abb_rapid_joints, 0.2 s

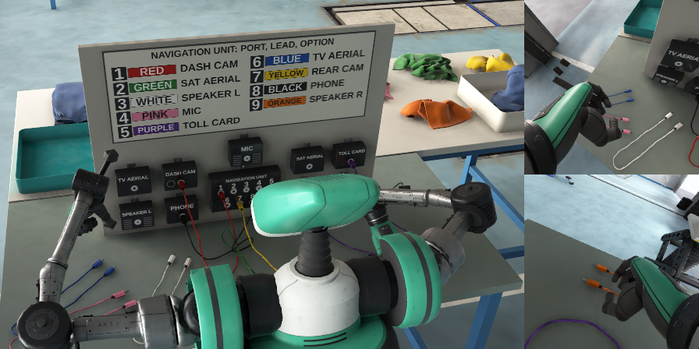R joints 112 59 -123 96 -79 107 40, 395 -393 30, 1 -34 -94, -100 0 0, 12, tips 17 28 106, 17 66 108, 7 44 74, -10 40 66, -21 39 59. L joints 137 92 -104 117 -99 89 -98, 459 397 247, 11 -41 -91, -61 -74 26, 12, tips 17 -28 107, 17 -66 108, 6 -44 75, -10 -40 66, -22 -39 59. Torso joints 204. Base. Camera -829 367 1272, 79 -23 -57, -25 -97 3
T_ROB_R: MoveAbsJ [111.7,58.7,-123.2,95.5,-79.2,107.0,40.2], vmax, fine, tool0;
T_ROB_R: g_MoveTo 12.0;
T_ROB_R: Set_thumb [17.3,27.9,106.4];
T_ROB_R: Set_index [17.4,65.9,108.1];
T_ROB_R: Set_middle [6.6,43.9,73.9];
T_ROB_R: Set_ring [-9.8,40.0,66.0];
T_ROB_R: Set_little [-21.5,38.6,59.2];
T_ROB_L: MoveAbsJ [137.1,92.5,-103.9,116.7,-98.7,89.4,-97.6], vmax, fine, tool0;
T_ROB_L: g_MoveTo 11.9;
T_ROB_L: Set_thumb [17.5,-27.9,106.6];
T_ROB_L: Set_index [17.4,-66.0,107.5];
T_ROB_L: Set_middle [6.3,-43.6,74.7];
T_ROB_L: Set_ring [-10.1,-40.5,66.2];
T_ROB_L: Set_little [-21.6,-38.9,59.4];
Set_torso [204.1];
Set_base [0.0,0.0,0.0];

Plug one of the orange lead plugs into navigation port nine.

T_ROB_R: MoveAbsJ [109.4,57.5,-123.9,94.5,-80.3,105.2,42.1], vmax, fine, tool0;
T_ROB_R: Set_thumb [17.2,28.3,106.4];
T_ROB_R: Set_middle [6.6,43.9,74.0];
T_ROB_R: Set_ring [-9.8,39.9,66.0];
T_ROB_R: Set_little [-21.3,38.6,59.2];
T_ROB_L: MoveAbsJ [137.1,92.4,-103.9,116.7,-98.7,89.4,-97.6], vmax, fine, tool0;
T_ROB_L: g_MoveTo 11.7;
T_ROB_L: Set_thumb [17.4,-27.5,106.5];
T_ROB_L: Set_index [16.8,-66.7,107.3];
T_ROB_L: Set_middle [6.2,-43.3,75.1];
T_ROB_L: Set_ring [-10.1,-40.5,66.0];
T_ROB_L: Set_little [-21.3,-39.4,58.9];
